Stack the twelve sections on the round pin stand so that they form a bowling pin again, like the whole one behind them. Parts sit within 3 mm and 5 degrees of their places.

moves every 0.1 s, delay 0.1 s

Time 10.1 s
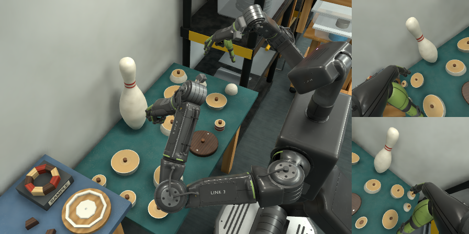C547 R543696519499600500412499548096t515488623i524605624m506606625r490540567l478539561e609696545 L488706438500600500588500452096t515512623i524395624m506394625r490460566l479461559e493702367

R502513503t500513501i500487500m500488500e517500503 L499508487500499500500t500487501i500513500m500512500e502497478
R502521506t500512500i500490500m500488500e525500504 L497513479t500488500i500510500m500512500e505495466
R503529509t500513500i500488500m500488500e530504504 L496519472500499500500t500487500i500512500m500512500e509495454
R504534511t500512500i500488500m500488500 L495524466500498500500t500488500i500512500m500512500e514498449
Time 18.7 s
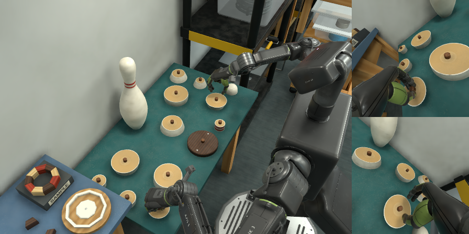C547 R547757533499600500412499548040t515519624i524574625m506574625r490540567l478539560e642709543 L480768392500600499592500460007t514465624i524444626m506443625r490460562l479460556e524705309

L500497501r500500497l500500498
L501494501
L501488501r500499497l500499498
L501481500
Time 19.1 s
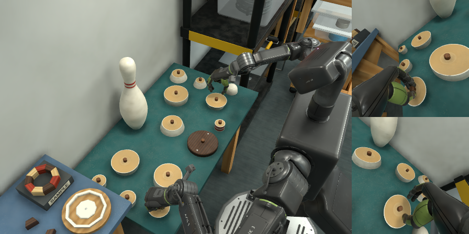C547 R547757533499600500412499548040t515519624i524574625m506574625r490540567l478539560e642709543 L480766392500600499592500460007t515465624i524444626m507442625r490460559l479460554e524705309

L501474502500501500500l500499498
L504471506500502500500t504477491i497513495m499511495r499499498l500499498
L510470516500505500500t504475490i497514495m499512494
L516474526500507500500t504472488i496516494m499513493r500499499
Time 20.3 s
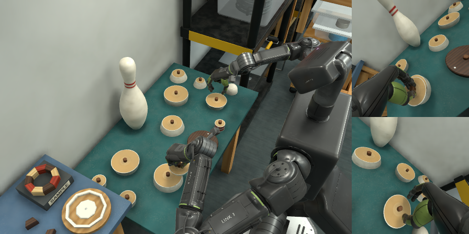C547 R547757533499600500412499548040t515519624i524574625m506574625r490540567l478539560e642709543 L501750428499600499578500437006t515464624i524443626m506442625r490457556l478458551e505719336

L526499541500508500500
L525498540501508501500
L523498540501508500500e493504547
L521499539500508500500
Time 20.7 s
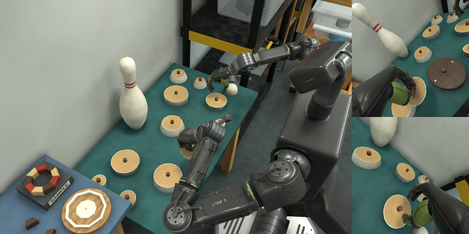C547 R547757533499600500412499548040t515519624i524574625m506574625r490540567l478539560e642709543 L513750446499600500569500428006t515464624i524443626m506442625r490457556l478458551e500725359

L520501536500508500500
L520502533501507500500
L518502529501506500500
L515504525500505500500
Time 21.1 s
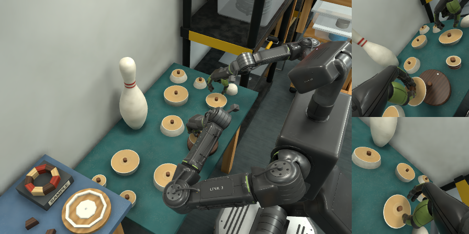C547 R547757533499600500412499548040t515519624i524574625m506574625r490540567l478539560e642709543 L522751462499600499561500421006t515464624i524443626m506442625r490457556l478458551e499726377

L511508519500503500500
L507511512501501500500
L504512505
L502509501
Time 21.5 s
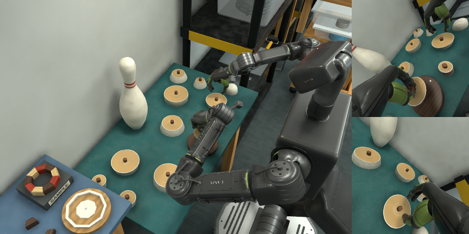C547 R547757533499600500412499548040t515519624i524574625m506574625r490540567l478539560e642709543 L526755470499600499558500419006t515464624i524443626m506442625r490457556l478458551e502728386

L501505500
L500502500
L500501499
hold
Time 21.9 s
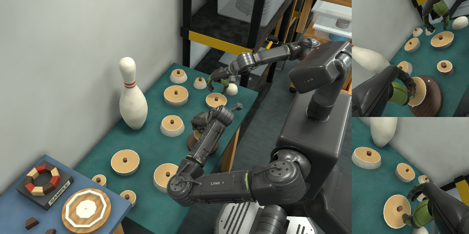C547 R547757533499600500412499548040t515519624i524574625m506574625r490540567l478539560e642709543 L526758470499600500558500419006t515464624i524443626m506442625r490457556l478458551e503730386

Lt504474489i496517492m499514493
hold
hold
hold
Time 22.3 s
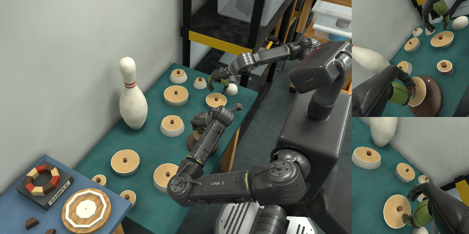C547 R547757533499600500412499548040t515519624i524574625m506574625r490540567l478539560e642709543 L526758470499600500558500419006t515464624i522443626m505443625r490457556l478458551e503730386

hold
L501498498
hold
L500499498
hold
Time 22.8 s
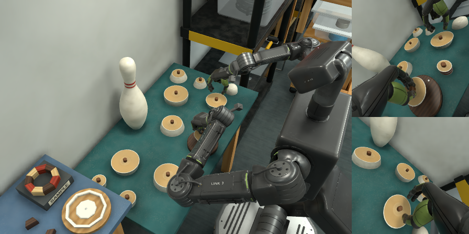C547 R547757533499600500412499548040t515519624i524574625m506574625r490540567l478539560e642709543 L526758470499600500558500419006t515464624i522443626m505443625r490457556l478458551e503730386

hold
hold
L500500500
L500502500
L500502499
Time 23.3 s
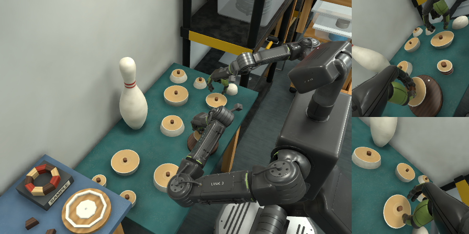C547 R547757533499600500412499548040t515519624i524574625m506574625r490540567l478539560e642709543 L526758470499600500558500419006t515464624i522443626m505443625r490457556l478458551e503730385

L500501499
L500501499t503474489m500513493
L500501499
L500501499
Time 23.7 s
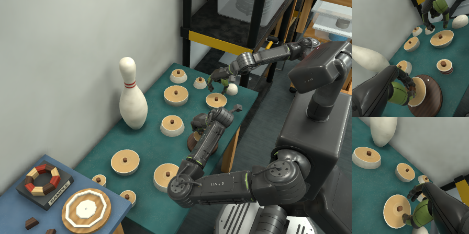C547 R547757533499600500412499548040t515519624i524574625m506574625r490540567l478539560e642709543 L526759470500600500558500419006t515464624i522443626m505443625r490457556l478458551e503731385

L500501499
L501501499
L501502499
L501502499
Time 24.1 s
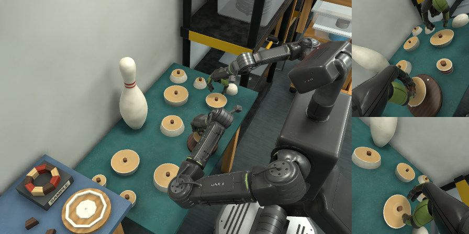C547 R547757533499600500412499548040t515519624i524574625m506574625r490540567l478539560e642709543 L526760470499600500558500419006t515464624i522443626m505443625r490457556l478458551e503732385

L500501498
L500501498e499497499
L500502499
L500501498
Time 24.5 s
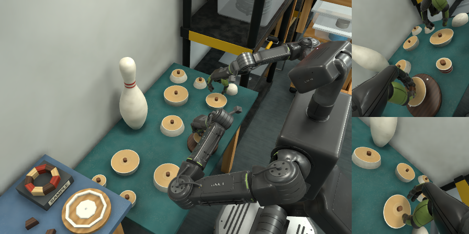C547 R547757533499600500412499548040t515519624i524574625m506574625r490540567l478539560e642709543 L526762470499600500558500419006t515464624i522443626m505443625r490457556l478458551e503732384

L500501498
hold
L500500499t502474489
L500500499
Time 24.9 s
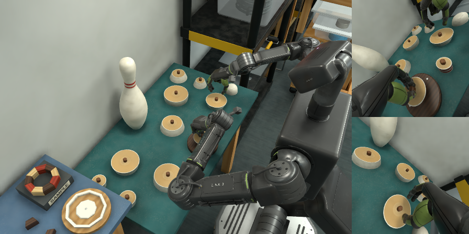C547 R547757533499600500412499548040t515519624i524574625m506574625r490540567l478539560e642709543 L526762470499600500558500419006t514464624i522443626m505443625r490457556l478458551e503732384

L500501499
hold
L499501499
L500499499
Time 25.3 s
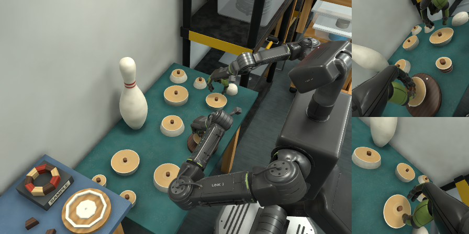C547 R547757533499600500412499548040t515519624i524574625m506574625r490540567l478539560e642709543 L526763470499600500558500419006t514464624i522443626m505443625r490457556l478458551e503732384

hold
hold
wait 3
Rt500504499m500499500r500500499l500500499 L499499499t501486496i499509497m500507497
Rt501513498i499495500m500495499r500500498l500500498 Lt500499500i500501500m500501500
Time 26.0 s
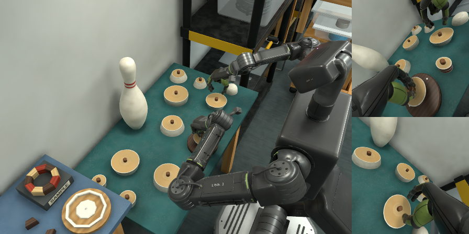C547 R547757533499600500412499548040t515519624i524574625m506574625r490540566l478539560e642709543 L526763470499600500558500419006t514464624i522443626m505443625r490457556l478458551e503732384

Rt500505499i500499500m500499500r500500499l500500499 Lt500502500i500498500m500498500
Rt501513497i499493499m500494498r500501498l501500498 Lt500504500i500496500m500495500
Rt499495501i501500500m500500501r500500501l501500501 Lt500509499i500488499m500489499r500501502l500501501
Lt501516499i500482499m500483500r500503503l501503503
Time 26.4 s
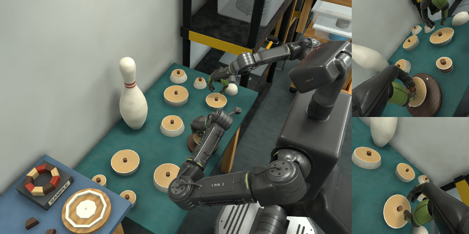C547 R547757533499600500412499548025t516530622i523570625m506570624r490540565l479539558e642709543 L525763470499600500558500419014t514468625i523440626m505440625r490457556l478458551e503732384

Lt501513499i500486499m501488500r500502506l501502505
Rt500496501 Lt501507500i501494500r500501504
Lt500501500r500500503
Lr500500502l500500502
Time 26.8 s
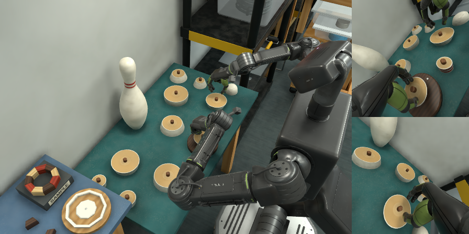C547 R547757533499600500412499548034t515522624i524571625m506571625r490540566l479539560e642709543 L525763470499600500558500419041t515481624i523426625m506426625r490459561l479461556e503732384

L501498499t500499500r500500502
R500499499 L501496499r500500502l500500502
L500491499r500500502l500500502
R501500498 L499485499r500500502
R501501498 L494480496500499500500r500500502
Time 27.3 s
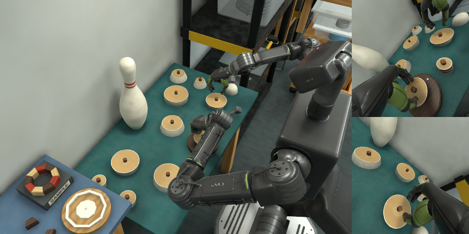C547 R547757533499600500412499548034t515522624i524571625m506571625r490540566l479539560e642709543 L525761470499600500558500419040t515481624i524426625m506426625r490460564l479461558e503731384

R501501498 L487475493500498500500l500500501
R500501498 L476477490500496500500
R500501497 L465485487500494500500
R500502496 L459492485500493500500
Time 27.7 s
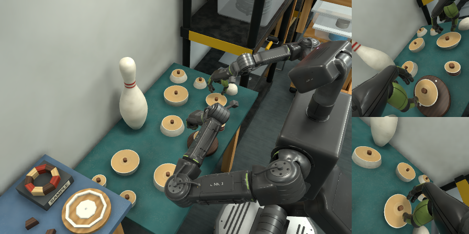C547 R547758533499600500412499548034t515522624i524571625m506571625r490540566l479539560e642709543 L519752468499600500561500421040t515481624i524426625m506426625r490460566l478461559e500726382

R500503497 L458495485500493500500
R501503498 L459498485500493500500
R501502498 L458501485500493500500e497493479
R500502497 L457502484500493500500
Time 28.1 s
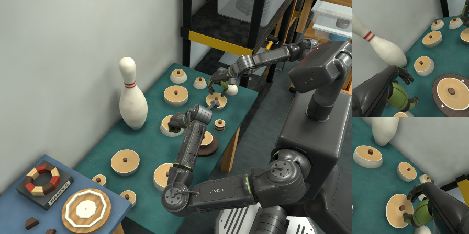C547 R547760532499600500412499548034t515522624i524571625m506571625r490540566l479539560e642710543 L501750462500600499569500428040t515481624i524426625m506426625r490460566l478461560e498724373

R499503497 L456500483500493501500
R500502498 L456498483501492501500
R501502499 L456497484501492500500
R501502500 L456498484500493500500
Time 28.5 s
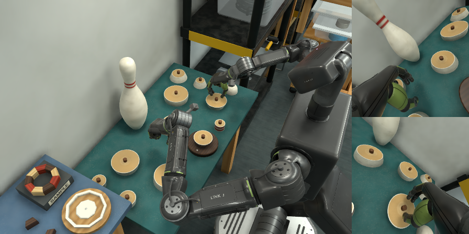C547 R547762531499600500412499548034t515522624i524571625m506571625r490540566l479539560e641711543 L481750455500600499577500436040t515481624i524426625m506426625r490460566l478461560e498721365

R500502500 L457500484500493501500
R500502500 L458500485500493501500
R501502500 L461500486500493501500
R501502499 L465502487500494501500
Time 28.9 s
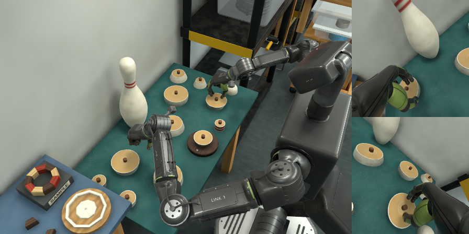C547 R547763531499600500412499548034t515522624i524571625m506571625r490540566l479539560e642711543 L461750449500600499583500444040t515481624i524426625m506426625r490460566l478461560e497719362

R501501499 L469506488500495501500e499496499
R500501499 L476510490501496500500
R500501499 L485515493
R500501499 L492516496500499501500
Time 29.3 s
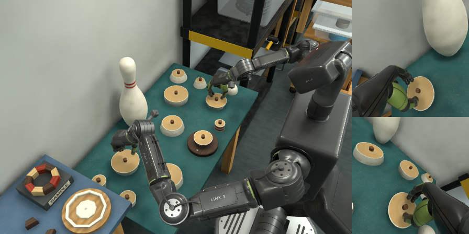C547 R547764531499600500412499548034t515522624i524571625m506571625r490540566l479539560e642712543 L447753445500600499587500451040t515481624i524426625m506426625r490460566l478461560e497718362

L497513498
R501500499 L500508500
L500504501
L500502500
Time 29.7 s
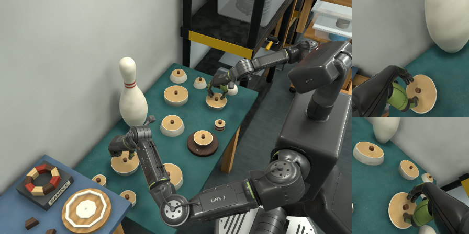C547 R547765531499600500412499548034t515522624i524571625m506571625r490540566l479539560e642712543 L445759444500600499588500452040t515481624i524426625m506426625r490460566l478461560e498720362

R501499499
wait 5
R501498499
hold
hold
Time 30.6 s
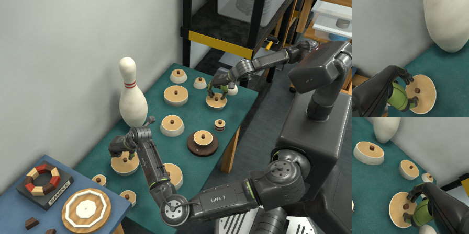C547 R547765531499600500412499548034t515522624i524571625m506571625r490540566l479539560e642712543 L445760444499600499588500452040t515481624i524426625m506426625r490460566l478461560e498721362

hold
R500500499
R500501498
R500502498
R501503498
R501503499
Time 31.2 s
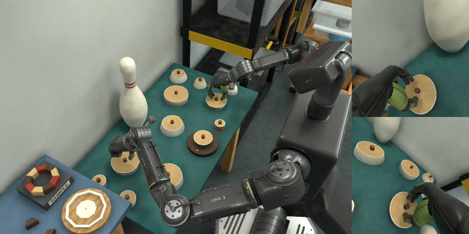C547 R547766531499600500412499548034t515522624i524571625m506571625r490540566l479539560e642712543 L445760444499600499588500452040t515481624i524426625m506426625r490460566l478461560e498721362

R500502499
R500501500
hold
R501500499
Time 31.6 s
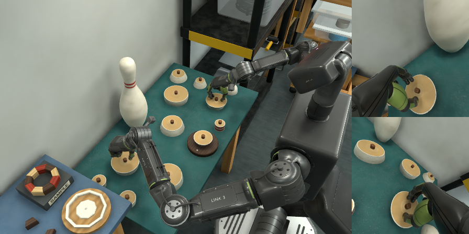C547 R547767531499600500412499548034t515522624i524571625m506571625r490540566l479539560e642713543 L445760444499600499588500452040t515481624i524426625m506426625r490460566l478461560e498721362

hold
hold
R501500499
hold
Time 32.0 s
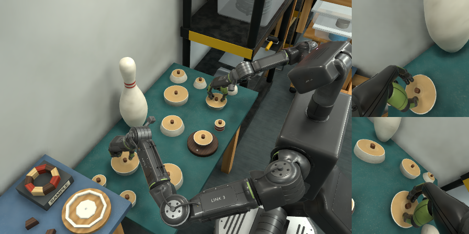C547 R547768531499600500412499548034t515522624i524571625m506571625r490540566l479539560e642713543 L445760444499600499588500452040t515481624i524426625m506426625r490460566l478461560e498721362

R500500499
R500500499
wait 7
R500499500t500503500i499499500m500498500
Rt500506500i499496500m500495500
hold
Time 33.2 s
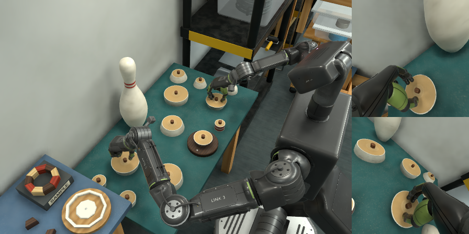C547 R547768531499600500412499548034t515522624i524571625m506571625r490540566l479539560e642713543 L445760444499600499588500452040t515481624i524426625m506426625r490460566l478461560e498721362

Rt500505500i500496500m500495500
Rt500505500i500496500m500495500
Rt500505500m500495500
Rt500505500i500496501m500495500
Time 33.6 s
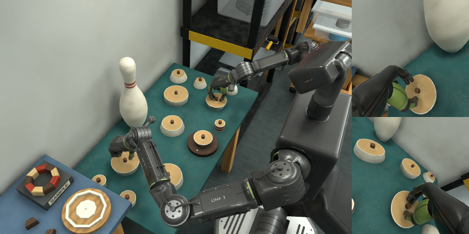C547 R547768531499600500412499548023t515528625i523566625m506565625r490540566l479539560e642713543 L445760444499600499588500452040t515481624i524426625m506426625r490460566l478461560e498721362

Rt500506500i500496501m500495500
Rt500506500i500495500m500495500
Rt500506500i500493500m500500499
Rt500506499i500493499
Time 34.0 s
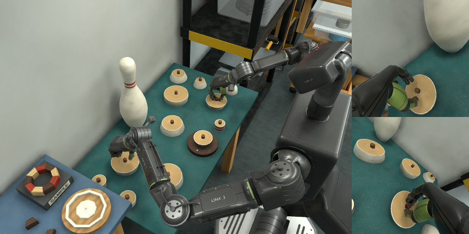C547 R547768531499600500412499548012t515533625i523562626m506560626r490540566l479539560e642713543 L445760444499600499588500452040t515481624i524426625m506426625r490460566l478461560e498721362

Rt500502499i500494499m500501499
Rt501509497i499496498m500494498
Rt502519493i498492496m500489496r500500497l500500498
Rt503522492i498491496m500488496
Rr500500497l501500497
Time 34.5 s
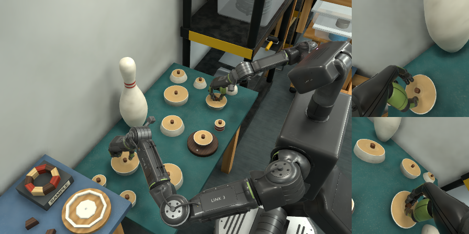C547 R547768531499600500412499548008t515535625i524557625m506559625r490540566l479539559e641713543 L445760444499600499588500452040t515481624i524426625m506426625r490460566l478461560e498721362

Rt502521492r500500497l501501497
Rt502522492m499489495r500500497
R500498499t502523491i498491497m499488495r500500497l500500498
R501496499r500500497l500500498
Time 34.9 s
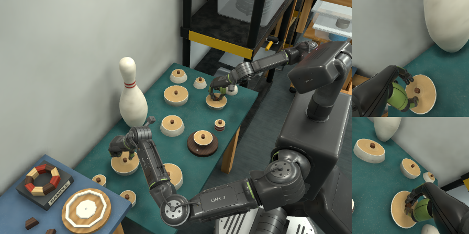C547 R547768531499600500412499548007t515536624i524557625m507559625r490540561l479540556e642713543 L445760444499600499588500452040t515481624i524426625m506426625r490460566l478461560e498721362

R501492499i498490496l500500498
R500483500t503523490m499487494r500501497l500501498
R500474500t503524490i497490496l500501498
R500466499500497500500t503526489i497490496m498486493
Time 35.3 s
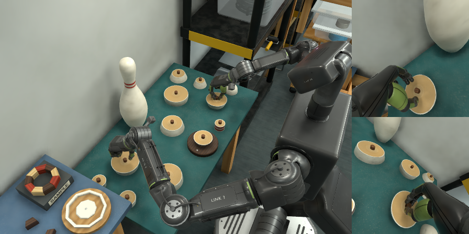C547 R547765531499600500412499548006t515537624i525556625m507559626r490540558l479540553e642712543 L445760444499600499588500452040t515481624i524426625m506426625r490460566l478461560e498721362

R500461495500493500500t503528487i497488495m498485492r499501499l500501499
R496461485500492500500l500501499
R492467475500492500500t503527488r499501499
R488479464500492500500t502525489m501484493r500502499
